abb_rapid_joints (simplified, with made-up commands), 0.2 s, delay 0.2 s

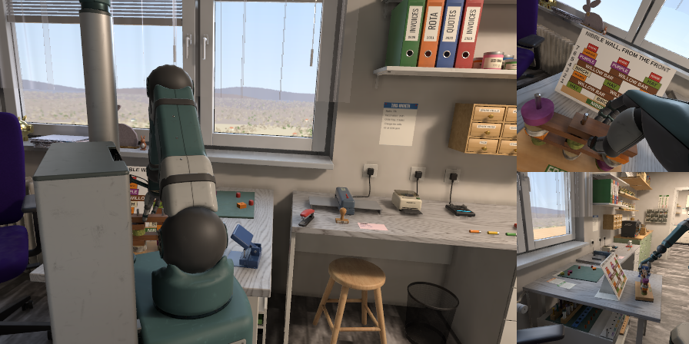R joints -85 36 103 1 31, 80 626 910, -30 14 -94, 48 88 -2, 26, tips 16 25 124, 25 64 125, 6 67 124. Torso joints 613. Base. Camera -89 -509 1341, 45 86 -23, 89 -46 4
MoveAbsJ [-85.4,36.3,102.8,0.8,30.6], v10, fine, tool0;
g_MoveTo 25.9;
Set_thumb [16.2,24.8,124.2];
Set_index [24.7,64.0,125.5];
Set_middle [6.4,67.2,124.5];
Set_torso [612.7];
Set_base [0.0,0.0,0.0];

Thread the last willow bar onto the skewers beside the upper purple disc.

MoveAbsJ [-85.3,37.2,103.2,-0.8,31.2], v40, fine, tool0;
g_MoveTo 10.5;
Set_thumb [17.5,36.7,121.3];
Set_index [23.6,57.2,123.5];
Set_middle [6.0,63.4,123.6];
Set_base [0.1,0.0,0.0];
